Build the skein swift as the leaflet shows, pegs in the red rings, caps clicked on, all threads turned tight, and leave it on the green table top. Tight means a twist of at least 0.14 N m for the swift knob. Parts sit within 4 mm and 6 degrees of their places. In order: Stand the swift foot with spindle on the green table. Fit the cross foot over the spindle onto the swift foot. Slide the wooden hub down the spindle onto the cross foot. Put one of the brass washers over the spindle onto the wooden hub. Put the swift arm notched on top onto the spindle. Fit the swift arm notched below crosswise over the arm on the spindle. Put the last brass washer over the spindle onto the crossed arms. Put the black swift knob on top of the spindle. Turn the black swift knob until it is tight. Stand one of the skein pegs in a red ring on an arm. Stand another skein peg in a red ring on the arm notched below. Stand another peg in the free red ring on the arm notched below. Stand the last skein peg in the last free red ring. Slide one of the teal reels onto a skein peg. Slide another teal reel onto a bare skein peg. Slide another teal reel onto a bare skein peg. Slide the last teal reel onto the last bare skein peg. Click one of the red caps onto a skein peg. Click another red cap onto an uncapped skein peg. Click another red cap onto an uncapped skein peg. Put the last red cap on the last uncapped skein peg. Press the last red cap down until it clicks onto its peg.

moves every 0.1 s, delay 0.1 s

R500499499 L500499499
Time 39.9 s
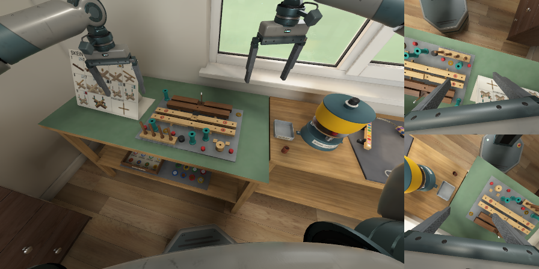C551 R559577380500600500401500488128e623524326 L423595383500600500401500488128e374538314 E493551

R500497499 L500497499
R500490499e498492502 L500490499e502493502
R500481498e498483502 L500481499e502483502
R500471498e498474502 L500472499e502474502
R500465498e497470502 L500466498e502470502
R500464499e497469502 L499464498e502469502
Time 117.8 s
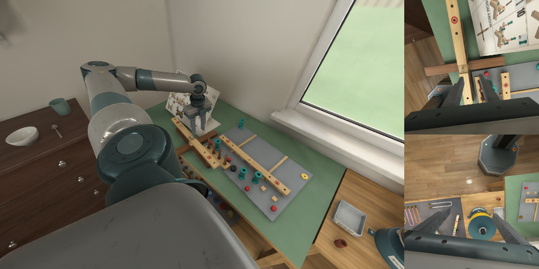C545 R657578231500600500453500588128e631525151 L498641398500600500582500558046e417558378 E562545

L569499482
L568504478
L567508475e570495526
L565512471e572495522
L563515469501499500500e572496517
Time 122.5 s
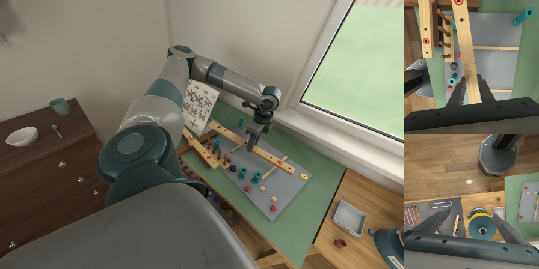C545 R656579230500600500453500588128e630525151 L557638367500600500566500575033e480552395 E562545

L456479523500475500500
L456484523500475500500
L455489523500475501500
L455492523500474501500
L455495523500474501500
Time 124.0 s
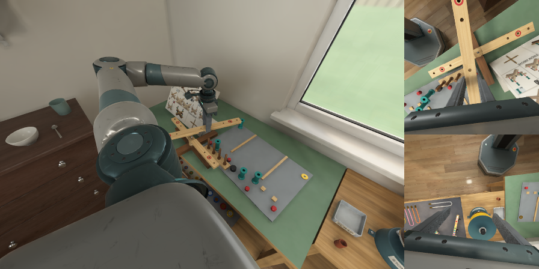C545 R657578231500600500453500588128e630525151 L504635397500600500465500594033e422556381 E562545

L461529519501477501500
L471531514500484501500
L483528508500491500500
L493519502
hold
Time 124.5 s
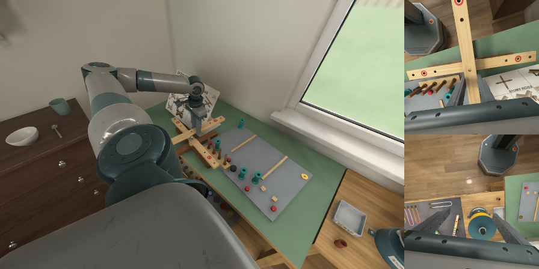C545 R657579231500600500453500588128e630525151 L492647403500600500443500582033e414559376 E562545

hold
hold
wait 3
L500498498500499500500
hold
hold
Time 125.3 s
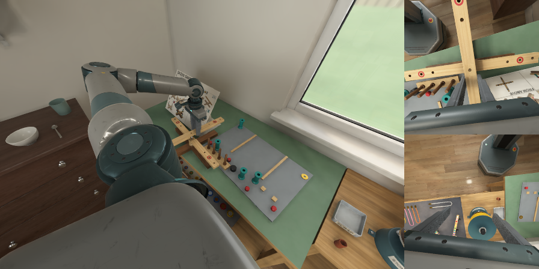C545 R657579231500600500453500588128e630525151 L492649403500600500443500582033e414559376 E562545

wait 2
L500501499
L500503498
L500505498500501500500
L500505498
L499505498
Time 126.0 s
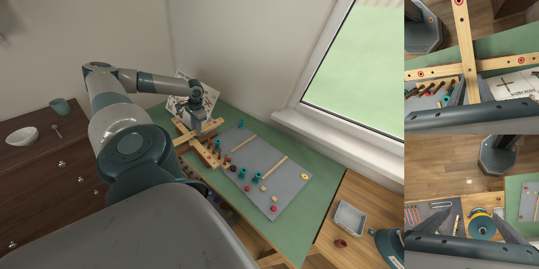C545 R657579231500600500453500588128e630525151 L492650403500600500442500582033e414559376 E562545

L500506498
L500506498
L500506498
L499506499
L499506499
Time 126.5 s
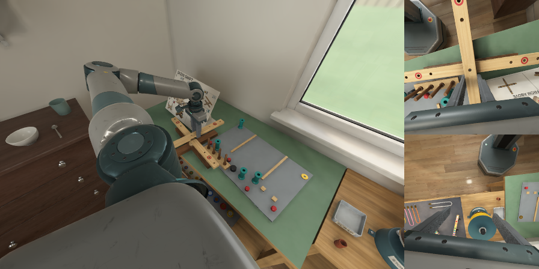C545 R657579231500600500453500588128e630525151 L492653403500600500443500582033e415558377 E562545

L499506499
L500505499
L500504499
hold
hold
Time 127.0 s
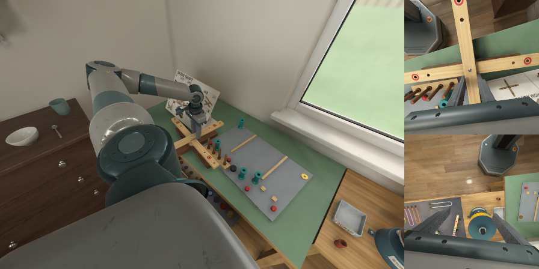C545 R657579231500600500453500588128e630525151 L492656403500600500443500582033e416558378 E562545

hold
L500499500
L500498500
L499498500
L498498498
hold
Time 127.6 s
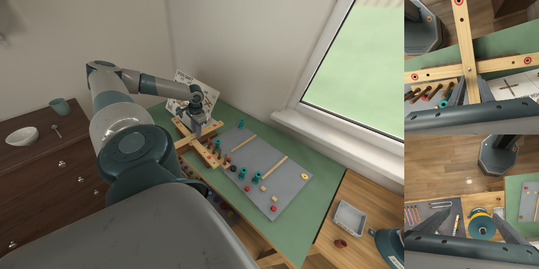C545 R657579231500600500453500588128e630525151 L492656403500600500443500582033e416558377 E562545

L499498496
L501498497
L502499498
L501499500
L500499501
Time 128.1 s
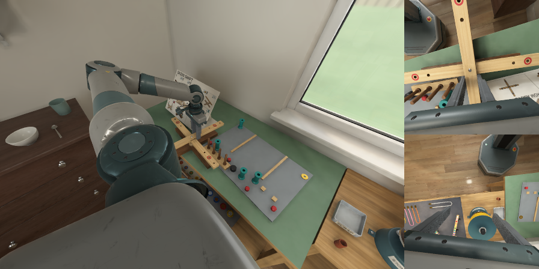C545 R657579231500600500453500588128e630525151 L492656403500600500443500582033e416558377 E562545

L498498500
L497498499
L498498497
L500499496
L501499497
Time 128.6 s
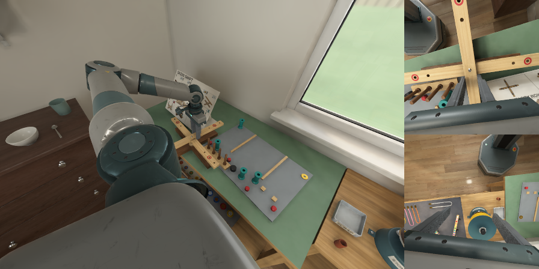C545 R657579231500600500453500588128e630525151 L492656403500600500443500582033e416558377 E562545

L502499498
L501499499
L500499499
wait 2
L499500499
L499501499
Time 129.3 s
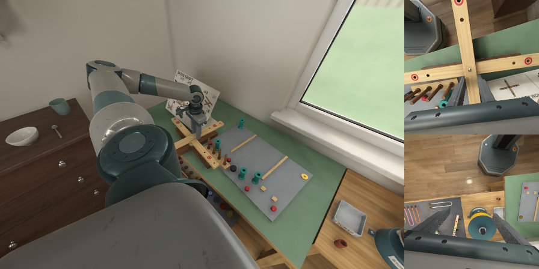C545 R657579231500600500453500588128e630525151 L492656403500600500443500582033e416558378 E562545

hold
hold
hold
hold
L500501499
L500504499
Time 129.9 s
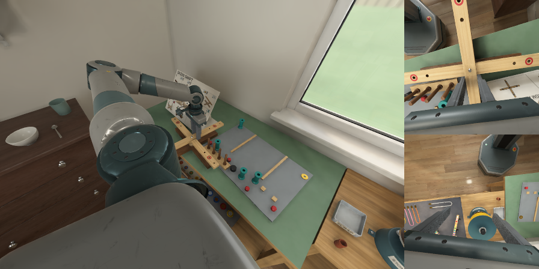C545 R657579231500600500453500588128e630525151 L492657403500600500443500582033e417558378 E562545

hold
L499502499500500500512
hold
hold
hold
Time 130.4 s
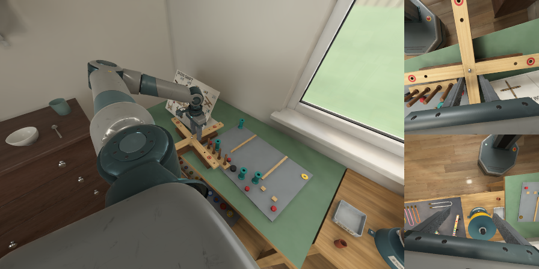C545 R657579231500600500453500588128e630525151 L492659403500600500443500582045e417558378 E562545

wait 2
L500489499
L500478499e495503496
L502464498e493504495
L506456496
L521457489500502500500
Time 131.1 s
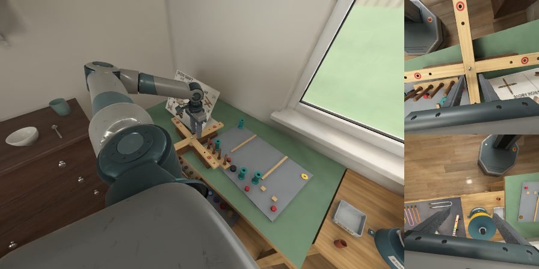C545 R657579231500600500453500588128e630525151 L492652403500600500443500582045e415559377 E562545

L538465483500503500500
L554477477500505501500
L563487473500506501500
L568494470500506500500
L569499469500506500500
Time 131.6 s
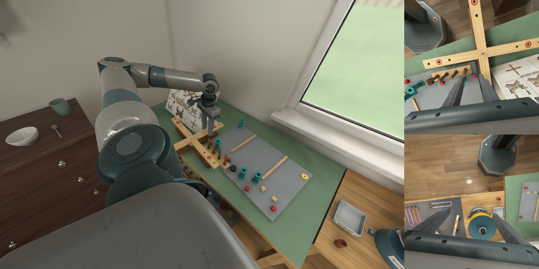C545 R657579231500600500453500588128e630525151 L510641396499600500447500585045e425557383 E562545

L569502469500506499500
Re501500502 L569504469500506499500e576491523
L570506470500506499500
L570507470500506499500
L569509470500507500500
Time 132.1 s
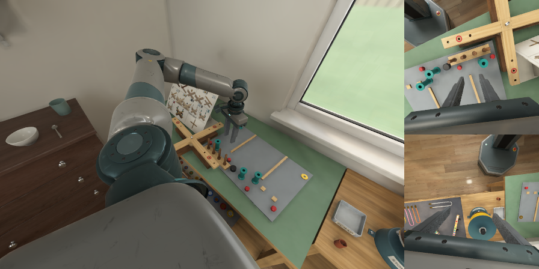C545 R657579231500600500453500588128e630525151 L538642384500600500455500589045e453554393 E562545

L568510470500507500500
L569511470500506499500e580500499
L568512470500506499500
L568513470500506499500
L568513470500506499500
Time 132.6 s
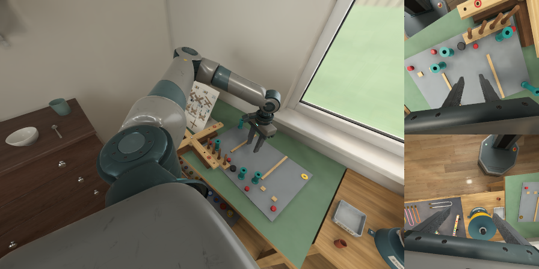C545 R657579231500600500453500588128e630525151 L565647372499600500463500593045e485553395 E562545

L568514470500506499500
L568515470500506499500e575511477
L568516471500506499500e573511473
L568516471500506499500
L567518471500506499500
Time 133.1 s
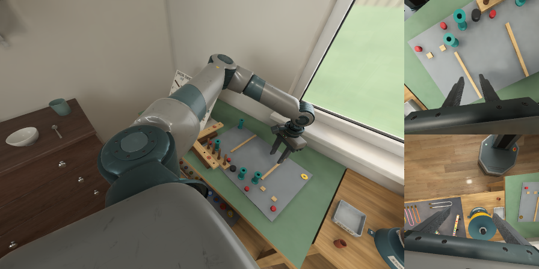C545 R656579230500600500453500588128e630525151 L590653362499600500470500595045e515557388 E562545

L566518471500506499500
L565521472500506499500
L561521474501506499500
L550521478e547520459
L535518484501503499500e535516467
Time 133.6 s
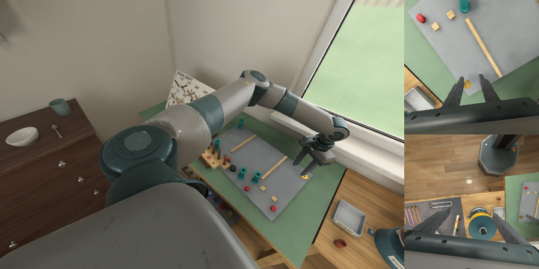C545 R656579230500600500453500588128e629525151 L620662349499600500479500598045e540565373 E562545

L519512492
hold
hold
hold
hold
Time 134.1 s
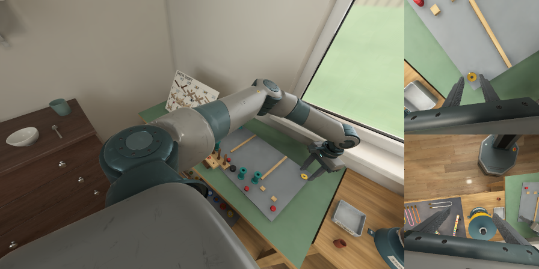C545 R656579230500600500453500588128e629525151 L627666346499600500481500598045e549569365 E562545

hold
hold
hold
L498499501
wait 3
L499506500
L499512500
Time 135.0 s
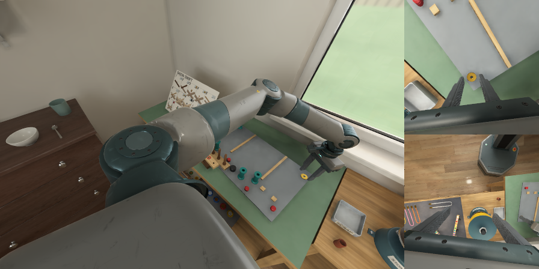C545 R656579230500600500453500588128e629525151 L627666347500600500481500598045e549569365 E562545

L499516500
L499515500
hold
L499505499
L499501500
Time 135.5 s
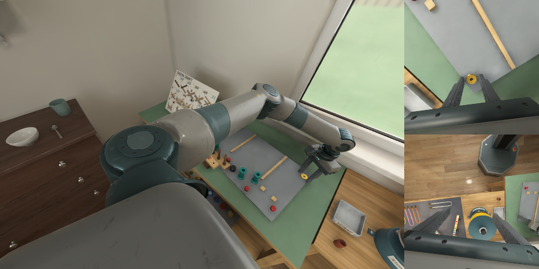C545 R656579230500600500453500588128e629525151 L627671347499600500481500598045e549572363 E562545

L499500500500500499474
hold
hold
hold
hold
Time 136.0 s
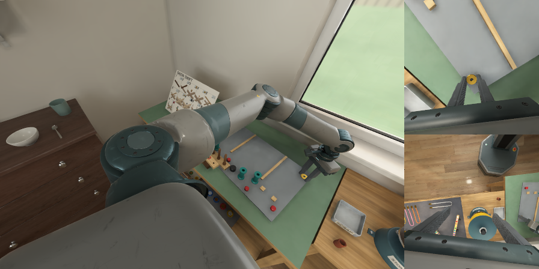C545 R656579230500600500453500588128e629525151 L627672347500600500481500598030e549572364 E562545

hold
L497491501
L494482502
L481472507
L465467512e474476528
L449467519e458473538
L439469521e450474540
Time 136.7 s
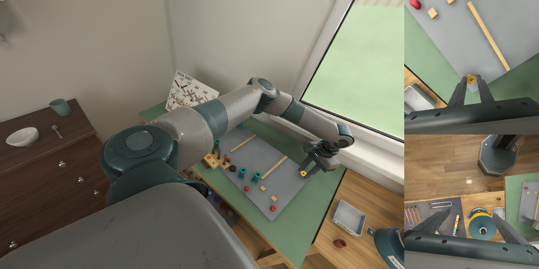C545 R656579230500600500453500588128e629525151 L622665348501600501481499598030e544568369 E562545

L434472523
L432475524
L431478524
L431479524
L431481524e436487525
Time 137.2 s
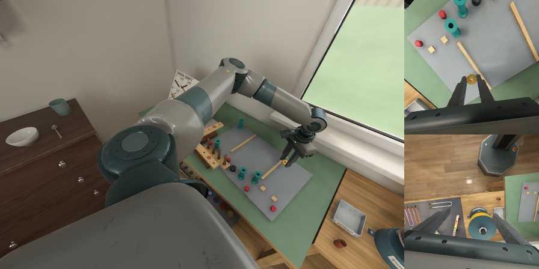C545 R656579230500600500453500588128e629525151 L598654357501600501481500598030e521558385 E562545

L431482525e434488522
L430484525e431490517
L430484525e429493514
L429486524e430494509
L430486524
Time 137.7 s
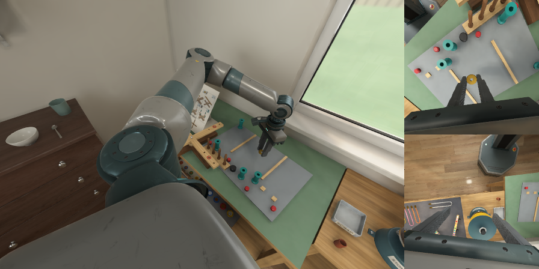C545 R656579230500600500453500588128e630525151 L570647368501600500481500598030e493553394 E562545

L430487524
L430488524
L430489524
L430491524
L430492524
